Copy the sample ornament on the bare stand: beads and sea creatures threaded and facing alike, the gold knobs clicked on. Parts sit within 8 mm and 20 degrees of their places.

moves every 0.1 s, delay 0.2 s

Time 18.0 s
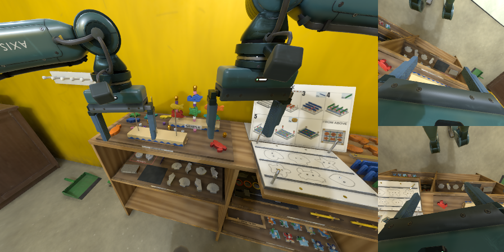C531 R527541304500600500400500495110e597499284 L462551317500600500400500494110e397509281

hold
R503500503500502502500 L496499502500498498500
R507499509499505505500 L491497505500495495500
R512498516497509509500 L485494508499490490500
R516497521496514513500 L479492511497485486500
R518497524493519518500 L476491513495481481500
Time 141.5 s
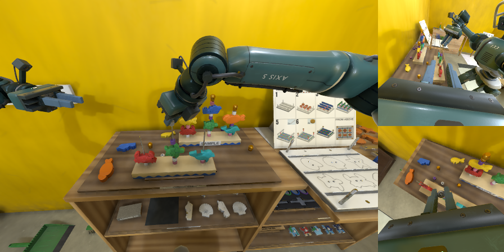C531 R486551335458579545573500568017e582514302 L414537343599515496496500400027e380544274

R500523500e502510504
R500516500e500507503
R500511500500500500510e501504501
R500505500
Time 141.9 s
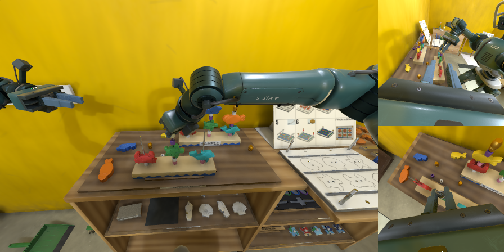C531 R486562335458579545573500568017e583518304 L414537343599515496496500400027e380544274

hold
hold
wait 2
R504494497 L506506501500501501500
R507487492 L512513502501502503500
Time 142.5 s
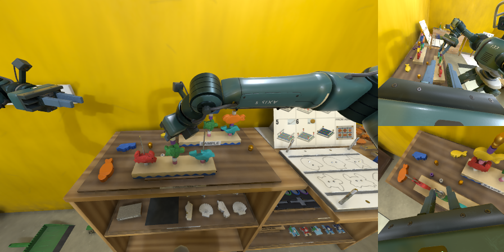C531 R485563335458579545573500568027e583518304 L414537343599515496496500400027e380543274

R509480486500499501500 L520521502502504506500
R508477482500497502500 L525527503503506508500
R510475476499492504500 L531534504504510511500e509501513
R512474475500488507500 L534538504505512513500
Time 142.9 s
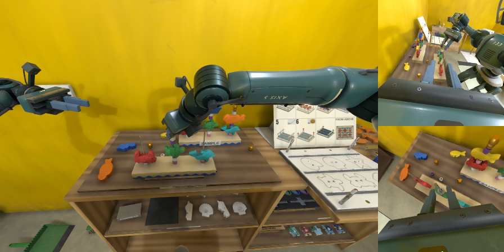C531 R488559332457579545573500569027e586516302 L418541344598520493493501400027e380545275

R525479489500484509500 L535539504506514515500
R537487506501482511500 L535541504506515516500
R544491517501480512500 L535540505505515516500
R545492519502480513500 L534540504505515516500
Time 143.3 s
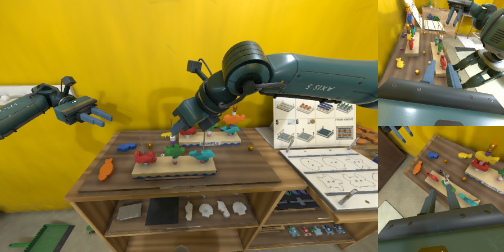C531 R492550324447575539563505577027e598519296 L430555345592535481478505402027e386546282

R544492519503480515500 L533539504505515515500
R544492519504480515500 L532538504504514513500
R545492519505480516500 L530534505503511510500
R545491518506480516500 L525529504502508508500
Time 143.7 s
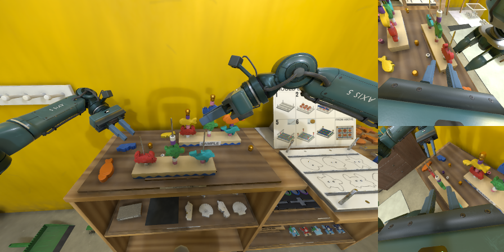C531 R513545331423561520535513593027e616536285 L446574347573558464453504412027e397547292

R545491518506481516500 L518521503501505505500
R545491518506483516500e498511503 L513514502501504503500
R545492518505485516500 L506507502e507498503
R544492518505487514500
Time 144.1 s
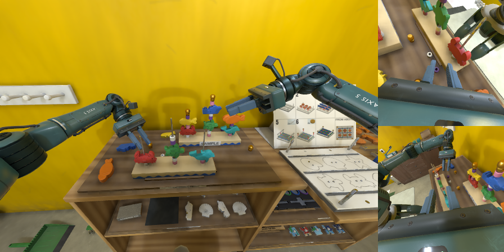C531 R532541339409540501505511599027e620547281 L457586348560567457441500419027e407549298

R539493516504490511500 L500499500
R533494514503492508500
R525496510502495506500
R516497507501497503500
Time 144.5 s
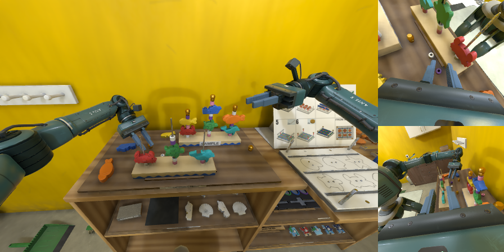C531 R551538347403521485486503599027e617549285 L459588348558568456440500420027e409548299

R507498504500498501500
hold
hold
hold
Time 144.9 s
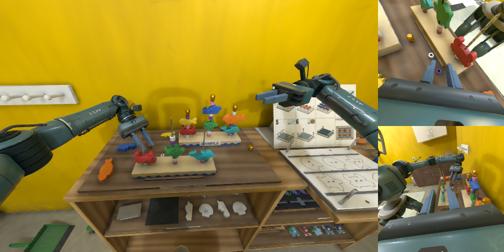C531 R559537350403515480480500598027e613549290 L459588348558568456440500420027e409548299

L500508500
L500516499
L500522499
L500522499500499500500
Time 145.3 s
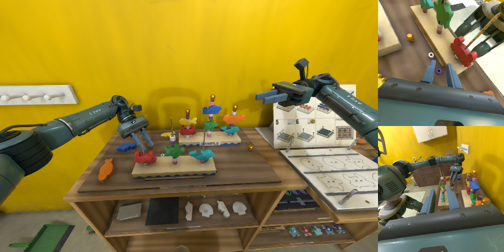C531 R559537350403516480480501598027e613549290 L459589348559568456440500420027e409549299

L500518500
L499512500
L501509500
L500504500
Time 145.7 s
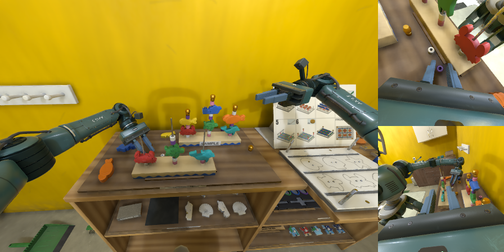C531 R559536350403516480480501598027e613549290 L459597348559568457441500419027e409553299

hold
hold
L500500500500500500497
hold
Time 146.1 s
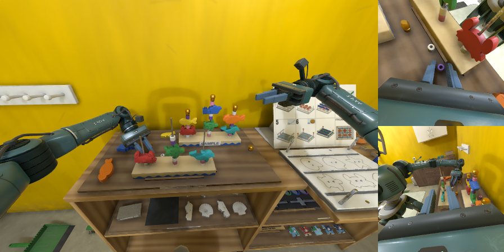C531 R559537350403516480480501598027e613549290 L459599348559568457441500419027e409554299

L500500500500500500497
hold
L500500500500500500497
hold
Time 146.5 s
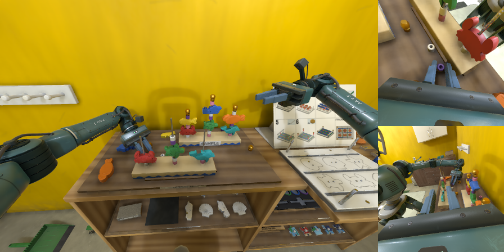C531 R559537350403516480480501598027e613549290 L459599348559568457441500419022e409554299

L500500500500500500497
hold
L500500500500500500497
hold
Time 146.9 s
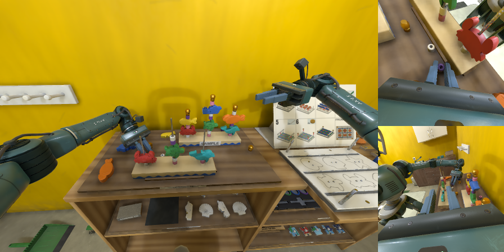C531 R559537350403516480480501598027e613549290 L459599348559568457441500419017e409554299

L500500500500500500497
L500500500500500500497
L500500500500500500497
L500500500500500500497
hold
L500498500
L500491500500500500497
L502483500
L507475502500496503500
L514470504500490507500
L520464506500483511500
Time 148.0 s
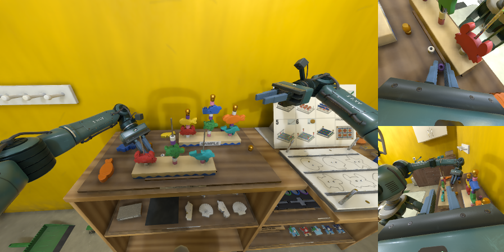C531 R559537350403516480480501598027e613549290 L459596348559568457441500419016e409552299

L524461507501478514500
L524461508501473515500
L524463508501470514500e498464496
L522466509502469512500
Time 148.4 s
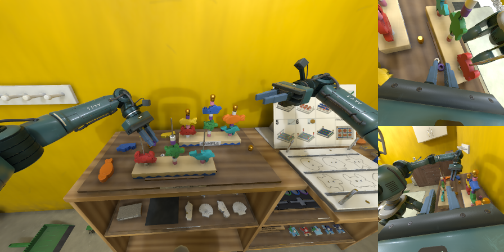C531 R559537350403516480480501598027e613549290 L467582351556577470460493409016e406543298

L521467509503469511500
L519468508503468509500
L519468508503467507500
L518470507504467505500
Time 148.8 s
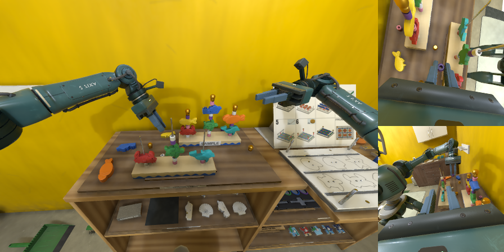C531 R559537350403516480480501598027e613549290 L476567354548588495504492400016e406528296

L518472506505467504500
L518476503506467502500e514466490
L519481500508467501500
L520485496509467499500
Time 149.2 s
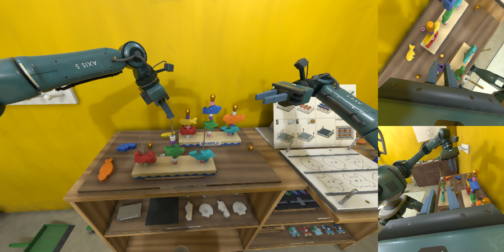C531 R559536350403516480480501598027e613549290 L484554358536591521550500413016e411515293

L521490493509468497500
L522495488510468496500
L525501484511469494500
L527506479512471493500
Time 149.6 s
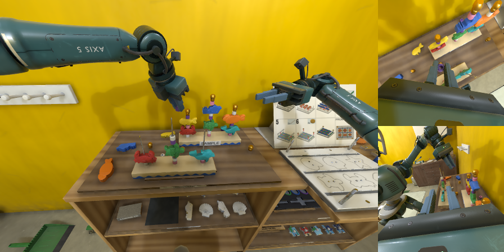C531 R559536350403516480480501598027e613549290 L492547356521586546583509446016e418501289

L528511476512473492500
L526512476511477493500
L522511478509483494500
L517508484506489495500
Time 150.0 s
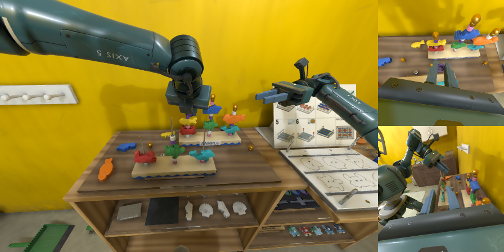C531 R559536350403516480480501598027e613549290 L503549348504576565599507486016e433491284

R500500500 L512505489504493497500
L506503494
hold
hold
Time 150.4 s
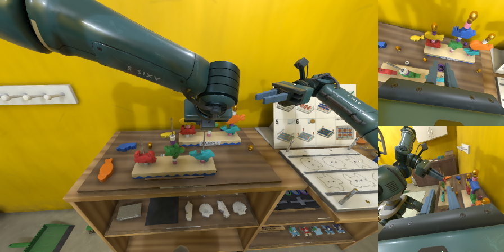C531 R559536350403516480480501598027e613549290 L511552341496568573600501504016e445487281

hold
hold
hold
hold
L501500499500499499500
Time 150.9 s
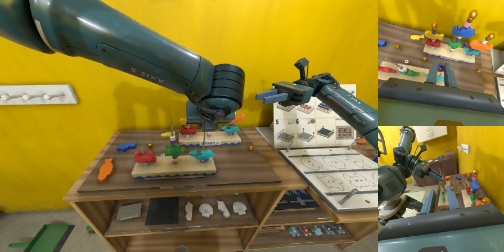C531 R559536350403516480480501598027e613549290 L511553340496568573600501505016e446487281

L502501497
L503502496
L503503495
L503503496
L502504497
